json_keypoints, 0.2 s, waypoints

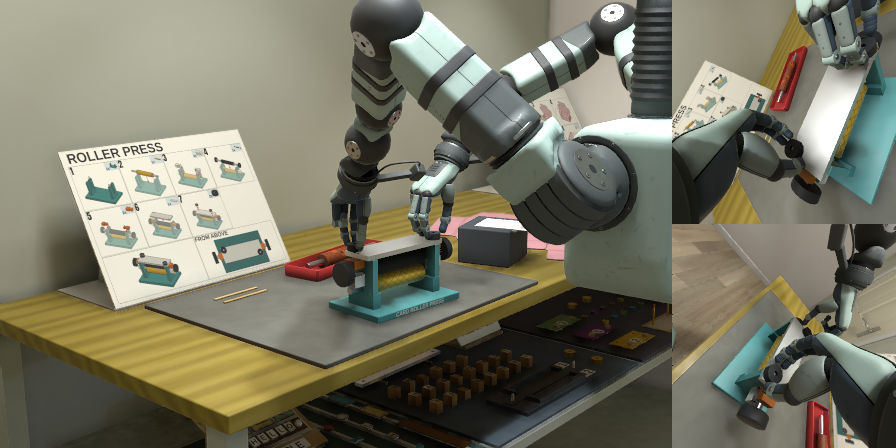R 462 -69 132, 0 0 -100, 19 98 0, 30, tips 12 18 104, 20 60 106, 6 60 105, -9 34 55. L 515 77 130, -1 1 -100, -87 50 1, 29, tips 12 -19 104, 20 -60 105, 5 -61 105, -8 -34 55. Base. Camera -460 1219 493, 65 -73 -22, -75 -66 -2
{"right": {"points": [461.7, -69.3, 251.8, 457.5, -93.5, 131.8, 466.8, -44.8, 131.8], "thumb": [12.0, 18.2, 104.4], "index": [20.0, 60.4, 105.6], "middle": [5.6, 60.3, 104.9], "ring": [-8.6, 34.0, 55.0]}, "left": {"points": [516.4, 76.5, 250.5, 494.0, 89.6, 130.8, 536.7, 65.1, 130.2], "thumb": [12.5, -18.6, 104.3], "index": [19.9, -60.1, 105.3], "middle": [5.2, -60.9, 105.5], "ring": [-8.4, -33.7, 55.0]}, "base": [0.0, 0.0, 0.000]}

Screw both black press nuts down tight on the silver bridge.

{"right": {"points": [462.4, -69.4, 250.2, 465.5, -93.8, 130.1, 459.9, -44.2, 130.2], "thumb": [12.1, 18.1, 104.4], "index": [19.9, 60.3, 105.6], "middle": [5.6, 60.4, 104.7], "ring": [-8.6, 34.2, 55.1]}, "left": {"points": [517.6, 76.5, 249.9, 492.9, 82.2, 130.0, 541.4, 71.5, 129.8], "thumb": [12.7, -18.9, 104.4], "middle": [5.1, -61.1, 105.5], "ring": [-8.4, -33.5, 55.4]}}
